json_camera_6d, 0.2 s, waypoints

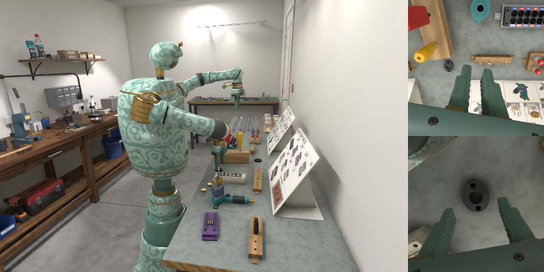R 91 163 1390, 4 96 29, 52 -26 81, 55. L 216 -187 1551, 4 95 29, 43 -28 86, 14. Base. Camera 613, -4 -95 -29
{"right": {"position": [0.091, 0.163, 1.390], "rotation": [-0.853, -0.114, 0.510, 0.521, -0.265, 0.812], "gripper": 0.055}, "left": {"position": [0.216, -0.187, 1.551], "rotation": [-0.903, -0.088, 0.421, 0.428, -0.285, 0.858], "gripper": 0.014}, "base": [0.000, 0.000, 0.000]}

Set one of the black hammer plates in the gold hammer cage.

{"right": {"position": [0.088, 0.174, 1.396], "rotation": [-0.852, -0.114, 0.511, 0.522, -0.265, 0.811], "gripper": 0.055}, "left": {"position": [0.216, -0.187, 1.551], "rotation": [-0.903, -0.088, 0.421, 0.428, -0.285, 0.858], "gripper": 0.014}, "base": [0.000, 0.000, 0.000]}
